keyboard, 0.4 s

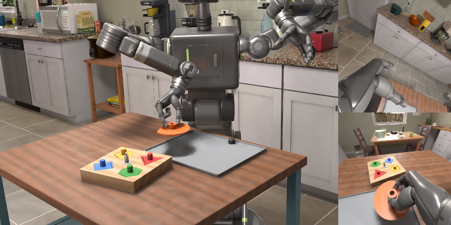R -20 489 1501, 16 80 -58, -96 0 -28, 15, tips 15 24 124, 15 64 125, 7 45 63, -10 42 56, -22 41 51. L 407 254 1505, -42 53 -74, -90 -36 25, 96, tips 15 12 123, 21 -106 124, 4 -106 125, -13 -107 122, -28 -104 102. Base. Camera 595, -2 29 96, 100 6 0

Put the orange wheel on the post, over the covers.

R> a57 r4 s66 e7 x15 little 0 1 -1
